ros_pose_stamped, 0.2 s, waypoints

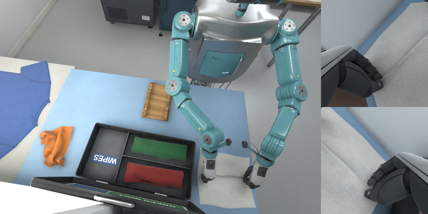R 701 -86 865, 3 0 -100, 100 1 3, 8, tips 15 38 124, 21 61 125, 4 60 125. L 712 106 864, 3 0 -100, -99 13 -3, 0, tips 16 -42 123, 20 -55 124, 4 -54 123. Base. Camera 801 -317 1683, -46 0 -89, -6 100 3
right_pose: {position: {x: 0.7008, y: -0.0858, z: 0.8652}, orientation: {x: 0.705, y: 0.709, z: 0.008, w: 0.012}}
right_gripper: {position: 0.0078}
right_thumb: {thumb_x: 0.0153, thumb_y: 0.0376, thumb_z: 0.1238}
right_index: {index_x: 0.0210, index_y: 0.0606, index_z: 0.1249}
right_middle: {middle_x: 0.0043, middle_y: 0.0601, middle_z: 0.1248}
left_pose: {position: {x: 0.7124, y: 0.1056, z: 0.8639}, orientation: {x: -0.659, y: 0.752, z: -0.009, w: 0.010}}
left_gripper: {position: 0.0000}
left_thumb: {thumb_x: 0.0156, thumb_y: -0.0418, thumb_z: 0.1226}
left_index: {index_x: 0.0203, index_y: -0.0548, index_z: 0.1243}
left_middle: {middle_x: 0.0043, middle_y: -0.0539, middle_z: 0.1227}
base: {forward: 0.0000, left: 0.0000, turn_left: 0.000}

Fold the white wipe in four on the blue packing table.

right_pose: {position: {x: 0.7007, y: -0.0857, z: 0.8679}, orientation: {x: 0.705, y: 0.709, z: 0.008, w: 0.012}}
right_gripper: {position: 0.0147}
right_thumb: {thumb_x: 0.0153, thumb_y: 0.0316, thumb_z: 0.1249}
right_index: {index_x: 0.0210, index_y: 0.0598, index_z: 0.1250}
right_middle: {middle_x: 0.0043, middle_y: 0.0611, middle_z: 0.1258}
left_pose: {position: {x: 0.7125, y: 0.1059, z: 0.8627}, orientation: {x: -0.659, y: 0.752, z: -0.008, w: 0.009}}
left_thumb: {thumb_x: 0.0168, thumb_y: -0.0554, thumb_z: 0.1175}
left_index: {index_x: 0.0199, index_y: -0.0455, index_z: 0.1206}
left_middle: {middle_x: 0.0044, middle_y: -0.0523, middle_z: 0.1225}
